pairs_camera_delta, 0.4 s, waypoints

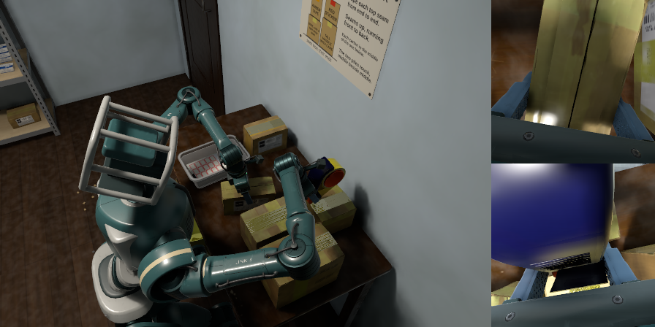R 214 97 1213, 45 45 77, 42 65 -63, 58. L 7 105 1361, 26 63 73, 13 72 -68, 82. Base. Camera 1895, -2 -68 -73

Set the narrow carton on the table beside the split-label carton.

R: position x=+0 y=+0 z=-1 rotation rx=+0.1 ry=+0.1 rz=-0.1 grip=-10 | L: position x=+1 y=+3 z=+3 rotation rx=+0.0 ry=+0.0 rz=-0.1 grip=+21 | base forward=+1 left=+0 turn_left=+0.0
